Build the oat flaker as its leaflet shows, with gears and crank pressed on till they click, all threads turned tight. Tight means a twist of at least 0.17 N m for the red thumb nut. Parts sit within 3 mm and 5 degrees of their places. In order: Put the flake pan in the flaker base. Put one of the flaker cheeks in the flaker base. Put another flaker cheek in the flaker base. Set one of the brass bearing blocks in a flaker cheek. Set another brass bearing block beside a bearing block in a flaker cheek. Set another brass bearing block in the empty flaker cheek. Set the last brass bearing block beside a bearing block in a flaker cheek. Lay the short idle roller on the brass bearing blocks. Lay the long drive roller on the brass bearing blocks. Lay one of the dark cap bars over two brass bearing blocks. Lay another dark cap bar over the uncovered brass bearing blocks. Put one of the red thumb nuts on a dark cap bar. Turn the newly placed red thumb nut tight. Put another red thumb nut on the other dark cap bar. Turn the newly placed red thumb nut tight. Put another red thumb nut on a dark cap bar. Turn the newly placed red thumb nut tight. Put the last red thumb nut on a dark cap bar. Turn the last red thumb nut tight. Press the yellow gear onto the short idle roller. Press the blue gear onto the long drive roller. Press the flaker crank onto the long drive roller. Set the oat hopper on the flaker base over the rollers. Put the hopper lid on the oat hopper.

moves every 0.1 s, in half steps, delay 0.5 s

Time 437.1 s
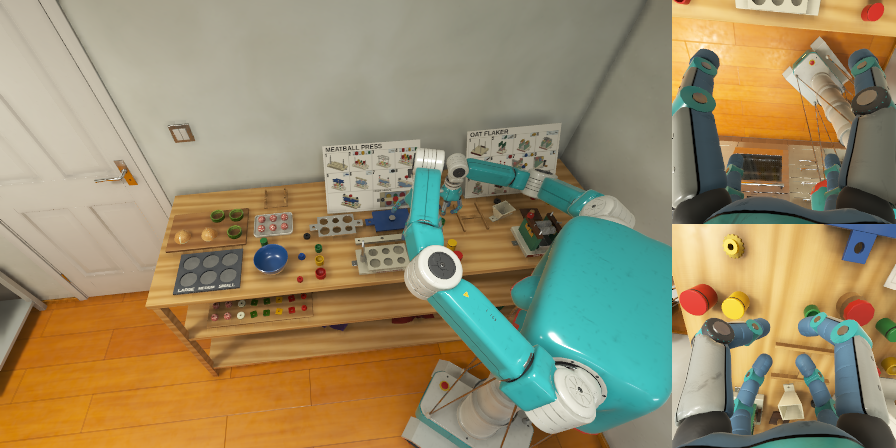C550 R596763489499600498550502587037t500475623i526500623m500525623r475500623e667723479 L549699420500600500557500582126t500573623i573500623m500427623r427500623e542659350

hold
R505494503500498500500 B500500500
R513488505500496500500e516482509
R532490512500492500500e535470516
R554492522502486501500
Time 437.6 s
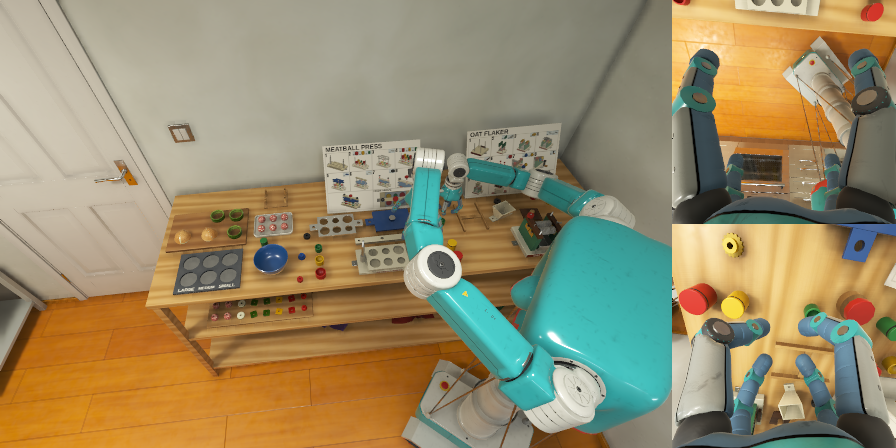C550 R596763489499600498550502587037t500475623i526500623m500525623r475500623e667723479 L549699420500600500557500582126t500573623i573500623m500427623r427500623e542659350

R574502529500480500500 L504496498
R586510536500476500500
R591514539500474500500
R595514539500474500500
R597514540500474500500 L502498497
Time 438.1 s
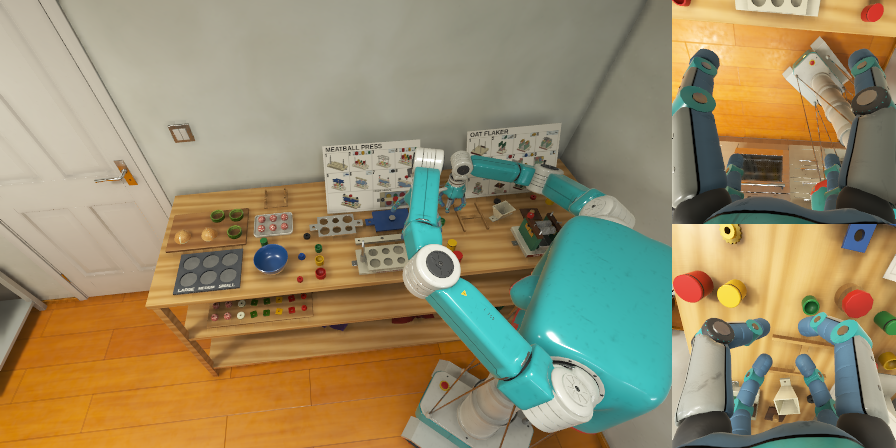C550 R601762492499600499546502589037t500475623i526500623m500525623r475500623e671719481 L548699420500600500558500582126t500573623i573500623m500427623r427500623e542659350

R594514541500474500500
R594514541500474500500e566478483
R597514540500474500500
R598516538500474500500
R597514540501474498500 L503496499
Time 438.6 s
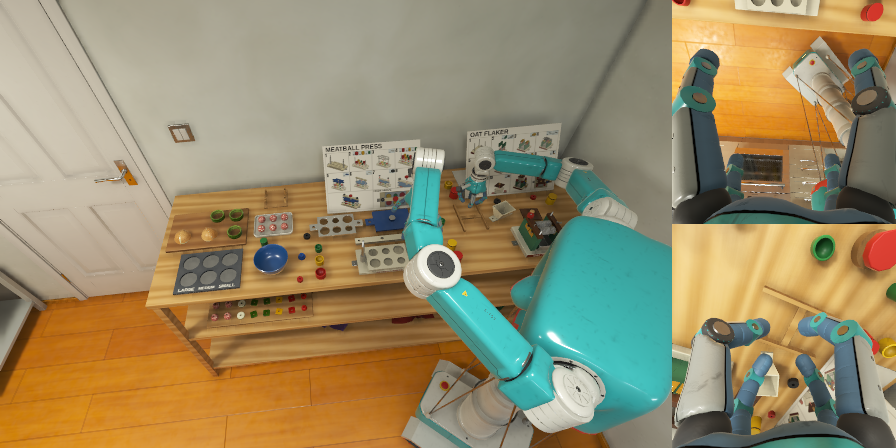C550 R625766502499600499525501597037t500475623i526500623m500525623r475500623e693713480 L549699420500600500558500582126t500573623i573500623m500427623r427500623e542659350

R595514539501474498500
R595514539500476500500
R597516540500474500500 L503498499
R597516540500474500500
R596516538500474500500
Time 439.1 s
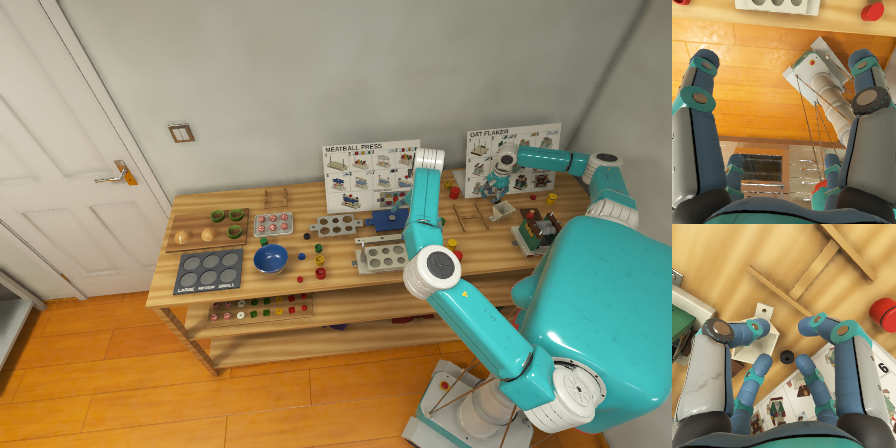C550 R651771513499600499500501600037t500475623i526500623m500525623r475500623e711706476 L548699420500600500557500582126t500573623i573500623m500427623r427500623e542659350

R593514538500474500500
R593514538500474500500
R593516538501474498500
R590518536501474498500
R580520533500476500500
